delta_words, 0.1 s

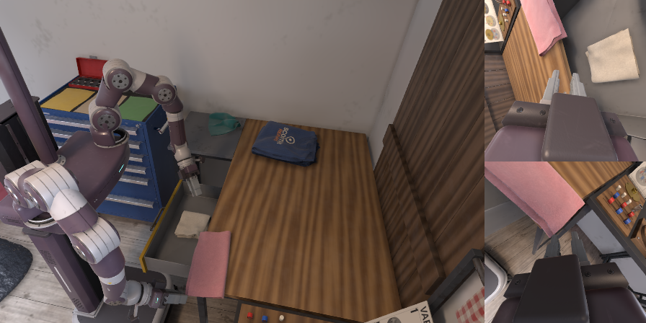R -177 1034 517, 78 58 23, 57 -51 -65, 25. L -169 969 953, 37 71 -60, -50 69 52, 25. Base. Camera 1865, 2 64 77, 100 -3 0

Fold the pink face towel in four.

R right 3 down 1 near 4 tipaway 8 cw 2 tipleft 4 L left 3 up 11 away 26 tipaway 2 cw 6 tipright 1 B500500500
